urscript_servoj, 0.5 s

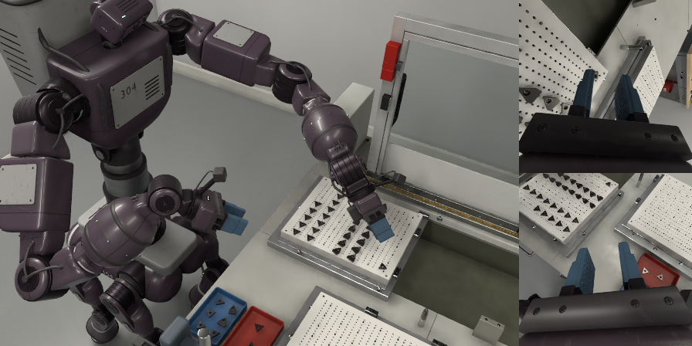R joints 30 43 -13 126 -135 66 1, 590 -183 191, 73 49 -48, 64 -74 22, 34. L joints 81 26 -70 54 -127 43 97, 858 35 104, 70 -21 -68, 39 -68 62, 30. Torso joints 260. Camera 1041 -828 1022, -39 64 -66, 85 53 0
servoj([0.5217, 0.7481, -0.2295, 2.2051, -2.3633, 1.1579, 0.0168]) # right
rq_move(162) # right
servoj([1.4097, 0.4544, -1.2258, 0.9346, -2.2239, 0.7464, 1.6923]) # left
rq_move(174) # left
set_torso([0.260])

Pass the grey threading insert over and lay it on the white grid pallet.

servoj([1.4426, 0.5664, -1.1959, 1.1388, -2.2238, 0.8669, 1.7551]) # left
rq_move(173) # left
